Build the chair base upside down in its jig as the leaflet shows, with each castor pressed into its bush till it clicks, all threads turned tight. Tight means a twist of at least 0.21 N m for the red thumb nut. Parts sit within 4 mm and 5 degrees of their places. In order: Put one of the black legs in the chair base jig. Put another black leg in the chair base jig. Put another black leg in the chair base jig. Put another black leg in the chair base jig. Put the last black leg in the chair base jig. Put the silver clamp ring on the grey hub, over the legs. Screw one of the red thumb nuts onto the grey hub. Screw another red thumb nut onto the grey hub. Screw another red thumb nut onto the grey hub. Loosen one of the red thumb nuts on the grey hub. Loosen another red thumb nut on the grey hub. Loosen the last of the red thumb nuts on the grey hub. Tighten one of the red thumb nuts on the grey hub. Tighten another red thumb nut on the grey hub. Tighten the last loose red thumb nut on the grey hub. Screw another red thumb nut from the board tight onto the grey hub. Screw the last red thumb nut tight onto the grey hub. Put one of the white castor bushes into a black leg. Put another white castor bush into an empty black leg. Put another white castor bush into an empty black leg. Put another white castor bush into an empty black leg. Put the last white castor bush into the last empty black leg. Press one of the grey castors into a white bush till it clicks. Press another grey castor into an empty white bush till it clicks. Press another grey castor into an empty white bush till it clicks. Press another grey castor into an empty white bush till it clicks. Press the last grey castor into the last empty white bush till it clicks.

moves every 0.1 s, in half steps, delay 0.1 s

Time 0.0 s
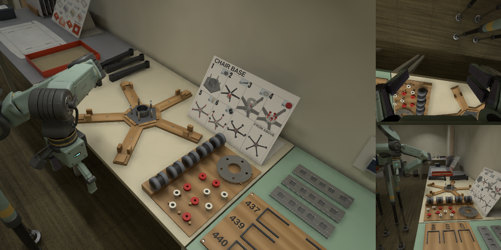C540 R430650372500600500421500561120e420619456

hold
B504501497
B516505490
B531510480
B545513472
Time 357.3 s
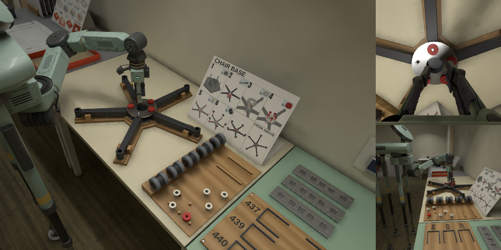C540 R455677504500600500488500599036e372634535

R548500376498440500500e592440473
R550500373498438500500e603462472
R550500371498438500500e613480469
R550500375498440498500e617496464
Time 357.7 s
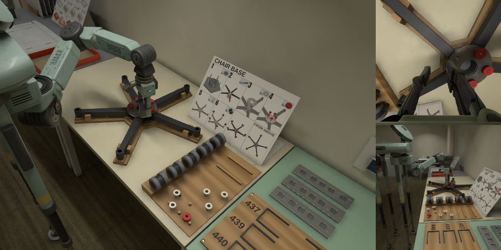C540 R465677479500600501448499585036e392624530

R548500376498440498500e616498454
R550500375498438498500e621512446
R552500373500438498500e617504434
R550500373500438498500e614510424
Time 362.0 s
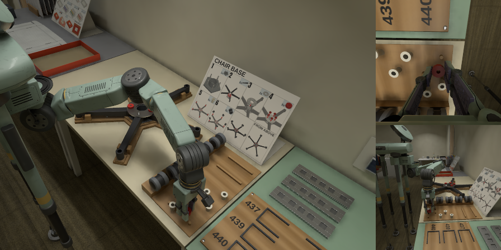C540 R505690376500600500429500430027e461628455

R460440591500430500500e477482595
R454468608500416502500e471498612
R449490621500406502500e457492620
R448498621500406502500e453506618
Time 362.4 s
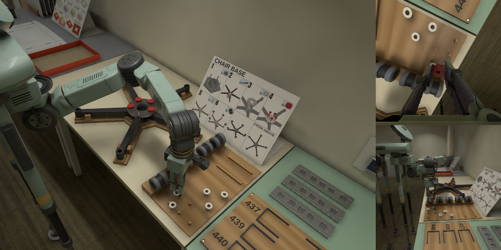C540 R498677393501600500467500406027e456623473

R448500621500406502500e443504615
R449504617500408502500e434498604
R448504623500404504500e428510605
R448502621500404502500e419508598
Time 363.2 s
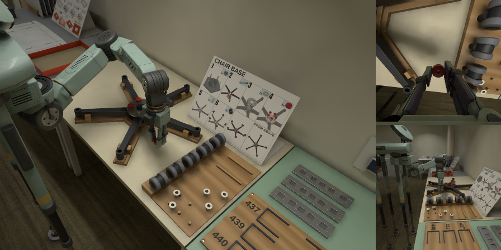C540 R477677441501600499584499445027e425623515

R449506619500408502500e386510559
R448506621502406502500e375494547
R447504619500408502500
R451502614500410502500
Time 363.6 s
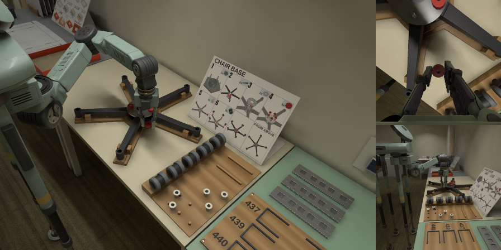C540 R466678466501600500600499509027e400624528

R455502600500422502500
R465502579502438502500
R479502549502462500500
R491500523502482500500e480500500
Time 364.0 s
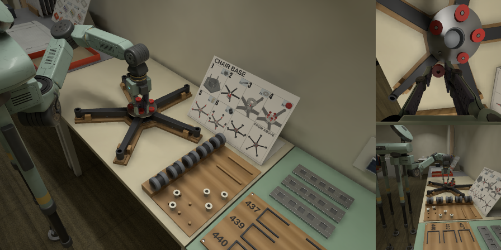C540 R457679486500600499579500561027e378622531

R497500508500494502500
hold
hold
hold
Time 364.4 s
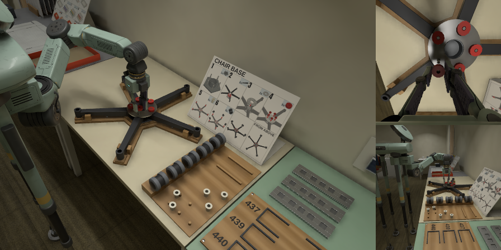C540 R455679490500600500574500567027e375622531

hold
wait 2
R494500505500496500500
R489502511500494500500
R489510511500494498500
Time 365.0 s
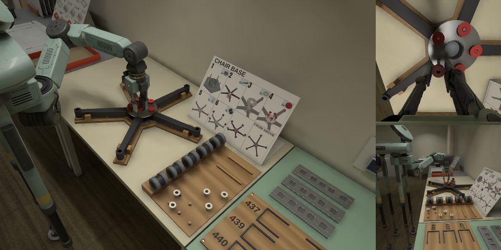C540 R455679490499600500573500568027e375622531

R495520507
R498526504500498500500
R498526502
R500520500
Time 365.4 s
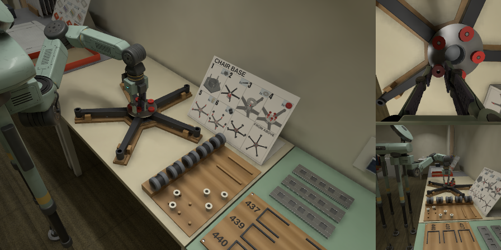C540 R454683492500600500571500570027e373623532

R500514500
R500508500
hold
hold
R500502500500546500490
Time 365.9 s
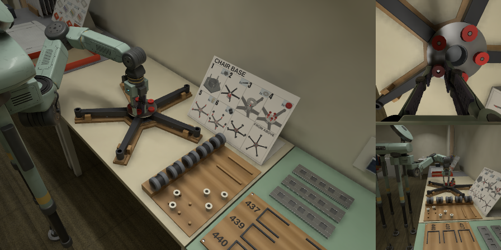C540 R454685492500600500571500570027e373624532

R500502500500592500490e510544515
R500502500500618500490
R500502500500620500500
R500502500500618500500
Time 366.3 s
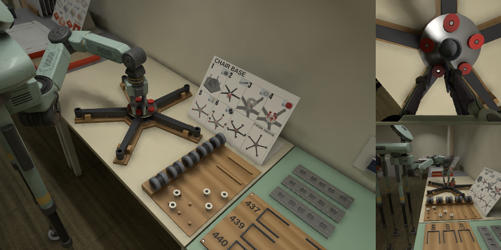C540 R454685492500600500597500526026e374631534

R500502500500620500500e513548511
R500502500500618500500e504516504
R500502500500620500500
R500502500500620500500e500498500
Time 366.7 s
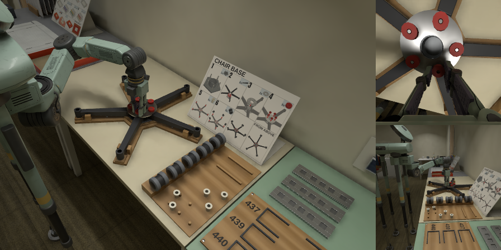C540 R454685492500600500584500446026e376638536

R500502500500618500500e500500500
R500502500500620500500e502502500
R500502500500616500500e498500500
R500502500500616500500
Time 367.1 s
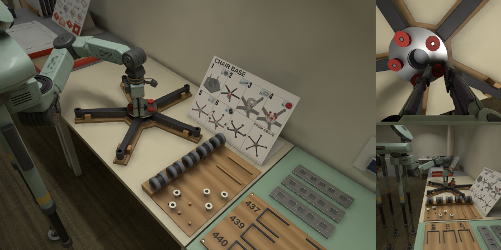C540 R454685492500600500516500401026e376638536

R500502500500618500500e498492498
R500502500500618500500
R500502500500618500500e500494498
R500502500500616500500e500500500
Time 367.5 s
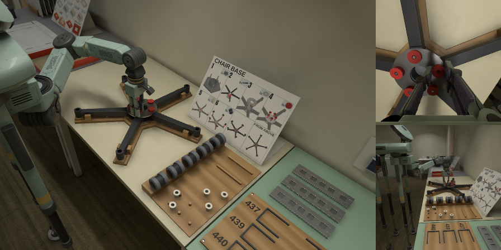C540 R454685492500600500446500416026e376638536

R500500500500618500500e500500500
R500500500500618500500e500500500
R500500500500618500500e500508502
R500500500500618500500e498492498
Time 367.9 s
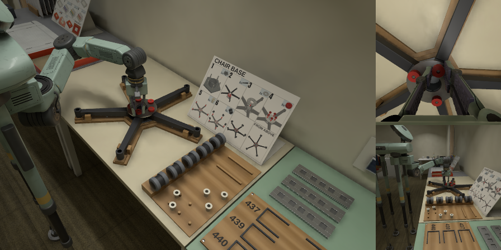C540 R454685492500600500401500483026e376638536

R500500500500618500500e500500500
R500500500500618500500e498496500
R500500500500616500500e500500500
R500500500500616500500
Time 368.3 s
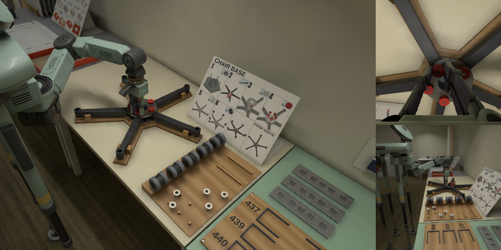C540 R454685492500600500429500570026e376638536

R500500500500620500500e500502500
R500500500500616500500e500500500
R500500500500608500500
R500500500500570500500
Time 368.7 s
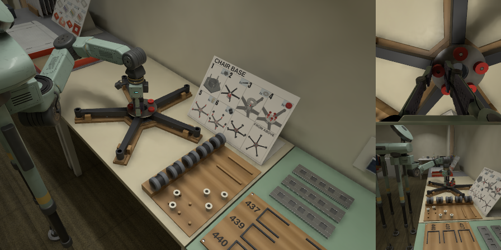C540 R454685492500600500503500600026e376639536

R500500500500528500500
hold
hold
R500500500500454500510
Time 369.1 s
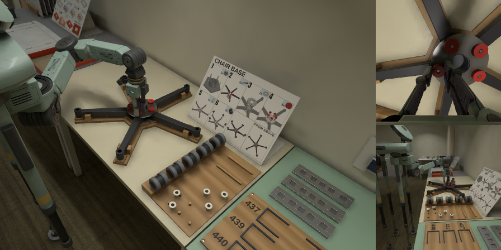C540 R454685492500600500534500594026e377642537

R500500500500408500508
R500500500500384500500
R500500500500384500500e487452489
R500500500500384500500
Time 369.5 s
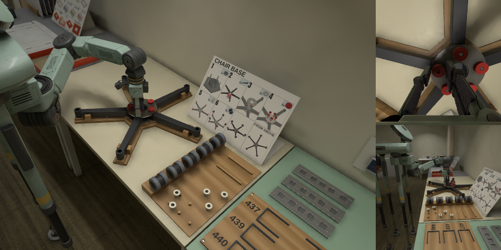C540 R454685492500600500483500599034e376637536

R500500500500382500500
R500500500500384498500
R500500500500384498500e491480493
R498498500500382500500e492488497
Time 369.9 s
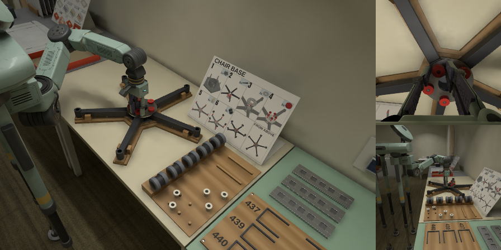C540 R454686492500600500416500554034e374627533

R500500500498382500500e500506502
R500500500500380500500e498494498
R500500500500384500500e500506502
R500500500500384500500e498496498
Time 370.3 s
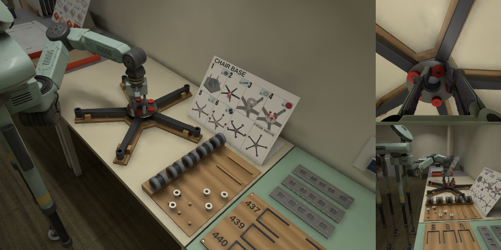C540 R454685492500600500401500483034e373626533

R500500500500384498500e500506502
R500500500500382500500e498494498
R500500500500384500500e500504502
R500500500500384500500e500494498
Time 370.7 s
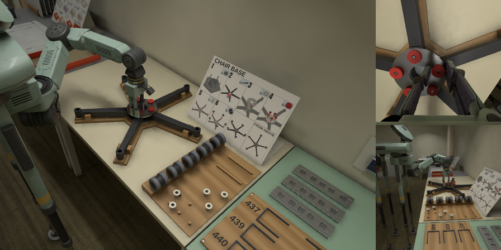C540 R454685492500600500455500410034e373626533

R500500500500384500500e500504502
R500500500500382500500e498494498
R500500500500382500500e500506502
R500500500500382500500e500494498
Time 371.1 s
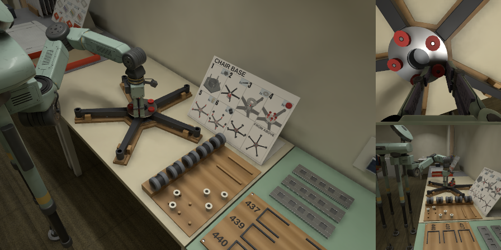C540 R454686492500600500536500407034e373625533

R500500500500382500500e502506502
R500500500500380500500e500496498
R500500500500380500500e500506502
R500500500500380500500e500492496
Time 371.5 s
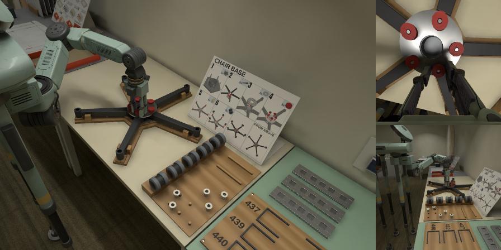C540 R454686492500600500593500464034e373626533

R500500500500392500485e502506502
R500500500500432500500e503514506
R500500500500484500500
R500500500500544500500
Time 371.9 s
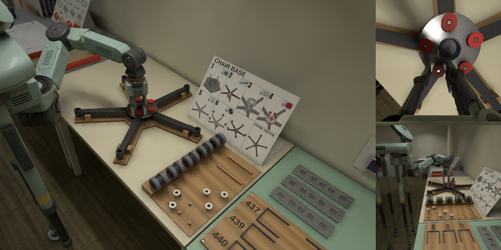C540 R454685492500600500594500534030e373627533

R500500500500590500500
R500500500500614500500e512546513
R502500500500618500500
R502500500500618500490
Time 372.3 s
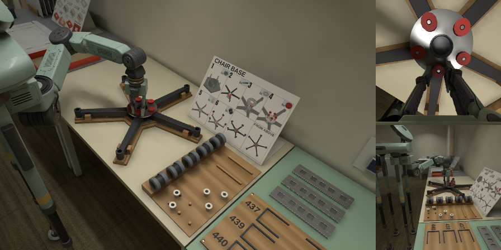C540 R453685492500600500599500484026e375633535

R502500500500618500500e507522505
R502500500500618500500e504508502
R500500500500620500500e502508502
R500500500500618500500e500500500
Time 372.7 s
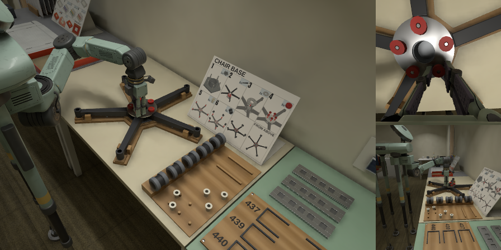C540 R454685492500600500563500423026e376638536

R500500498500618500500
R500500498500616500500e498492498
R500500498500620500500
R500500498500620500500e498492498
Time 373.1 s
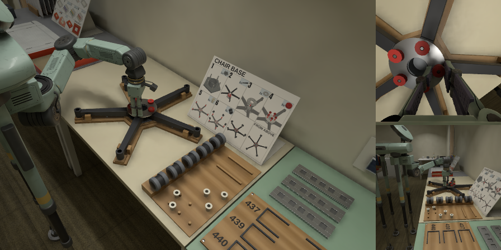C540 R454686492500600500475500403026e376639536

R500500498500620500500e498498500
R500500498500618500500e500500500
R500498498500616500500e498498500
R500498498500616500500
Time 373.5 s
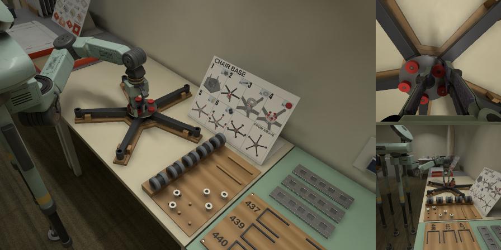C540 R454686492500600500411500454026e376639536

R500498498500616500500e498490498
R498498500500618500500
R498498500500618500500e498494498
R498498500500618500500e500496498
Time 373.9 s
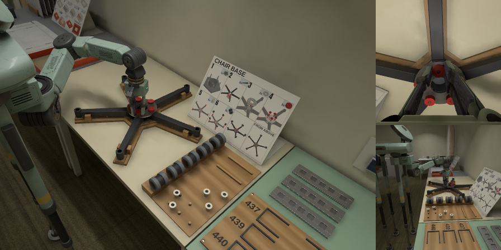C540 R454686492500600500406500535026e376639536

R500498500500616500500e502500500
R500498500500616500500e500498500
R500498500500618500500
R500498500500616500500
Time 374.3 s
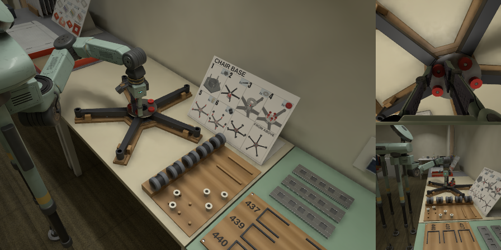C540 R454686492500600500463500593026e376638536

R500498500500610500500
R500498500500572500500
R500498500500530500500
hold
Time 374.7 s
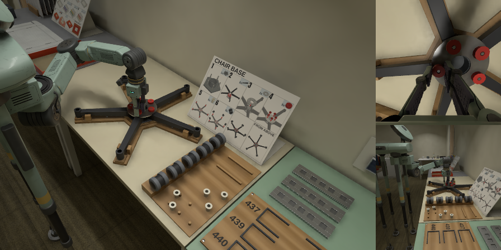C540 R454686492500600500532500595026e378644537

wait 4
R500496500
hold
hold
R500496500500454500510e492476497
R500496500500408500508
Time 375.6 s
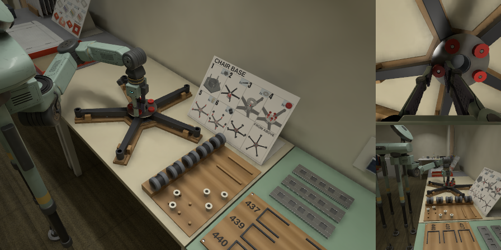C540 R454686491500600500533500594026e378645537

R500496500502382500500
R500500500500382500500
R500502500500382500500
R500500500500382500500
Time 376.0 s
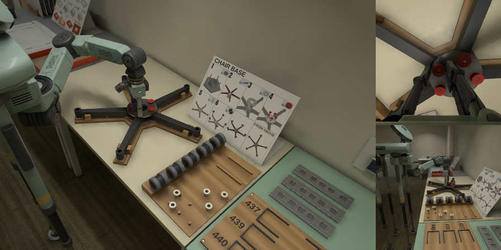C540 R454685492500600500454500589034e376636536

R500498500500382500500
R500500502500382498500
R500500500500384498500e491478493
R498500500500384500500e495484494
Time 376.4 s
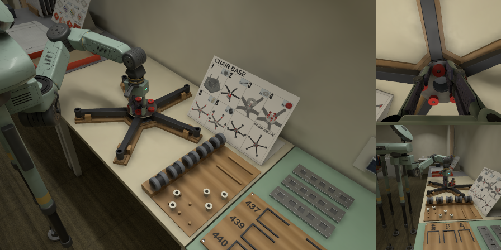C540 R454685492500600501403500525034e374627533

R500500500498382500500e498504502
R500500500500382500500e498498500
R500500500500380498500e500508502
R500500500500384500500e498494498
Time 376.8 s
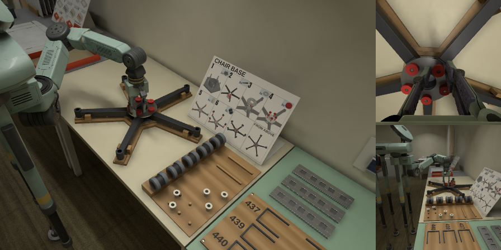C540 R454685492500600500417500445034e373626533

R500500500500382500500e500504502
R500500500500382500500e498494498
R500500500500382500500e500506502
R500500500500384500500e498494498
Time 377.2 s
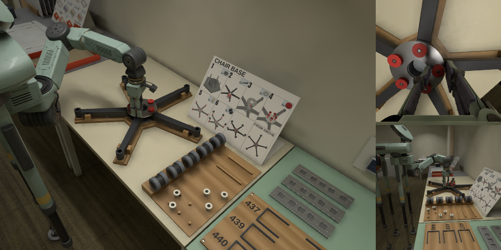C540 R454685492500600500475500403034e373626533

R500500500500384500500e500504502
R500500500500382500500e498494498
R500500500500384500500e500504502
R500500500500384500500e498494498
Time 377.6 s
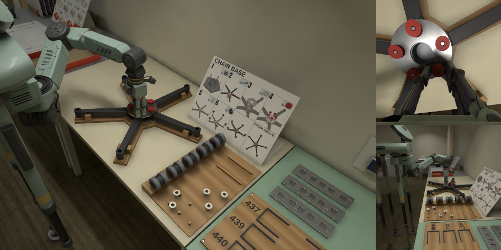C540 R454685492500600500564500423034e373625533

R500498500500384500500e500504502
R500500500500382500500e500492496
R500500500500384500500e500506502
R500500500500388500485e500496498
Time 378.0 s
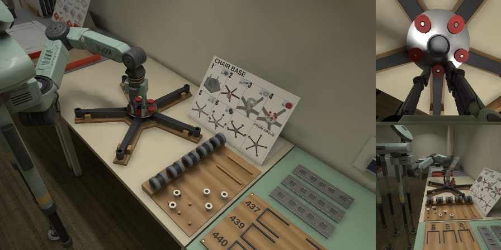C540 R454685492500600500600500494034e373625532

R500500500500430500500
R500500500500482500500
R502500500500544500500
R502500500500590500500
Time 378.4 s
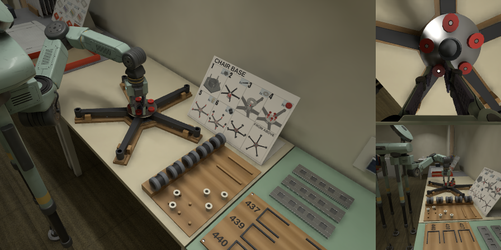C540 R453685492500600500595500531027e373624532

R502500500500612500500e512552517
R502500500500618500490
R502500500500620500500
R502500500500620500500
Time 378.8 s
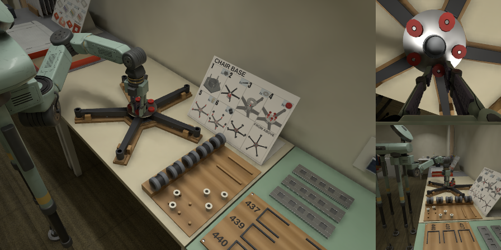C540 R453685492500600500589500455026e375633535

R502500500500620500500e504514504
R502500498500622500500
R502500498500618500500e500498500
R500498498498618500500e498500500
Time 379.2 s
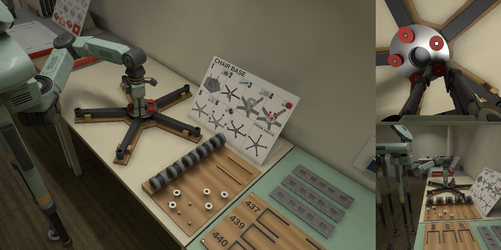C540 R454685492500600500526500404026e376638536

R500498498500618500500e500500500
R500498498500616500500e500498500
R500498498500618500500
R500498498500620500500e500494498
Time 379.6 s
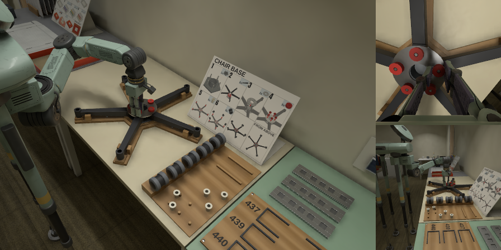C540 R454685492500600500447500415026e376638536

R500498498500618502500e502498500
R500498498500620500500e500492498
R500498498500618500500e500500500
R498498500500620500500e502504500
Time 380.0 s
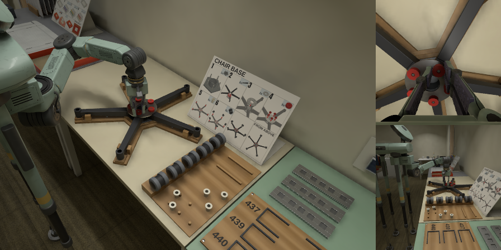C540 R454685492500600500401500483026e376638536

R498498500500620500500e500498498
R498498500500616500500
R500498500500616500500e500492498
R500498500500616500500e500498500
